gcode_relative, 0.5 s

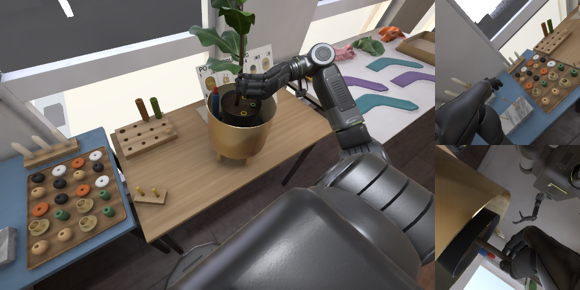R 402 -383 348, 83 51 -21, -54 83 -11, 9, tips 14 33 125, 20 58 125, 2 57 125, -13 56 122, -27 53 109. L 371 402 339, 0 0 -100, -97 26 0, 96, tips 14 31 112, 21 -124 112, 4 -125 113, -13 -125 110, -29 -121 89. Base. Head -36 52. Camera 62 -44 678, 48 -36 -80, -59 -81 1

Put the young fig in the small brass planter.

T1 G91 G1 X-15.4 Y-8.9 Z5.0 A0.0 B0.0 C0.0 S27.7
T1 M100 (thumb) 0.7 -11.3 -0.5
T1 M100 (index) 0.2 12.5 0.5
T1 M100 (middle) -1.0 11.4 0.5
T1 M100 (ring) -0.1 12.2 0.1
T1 M100 (little) 0.8 15.3 0.4
T2 G91 G1 X0.4 Y0.0 Z-0.1
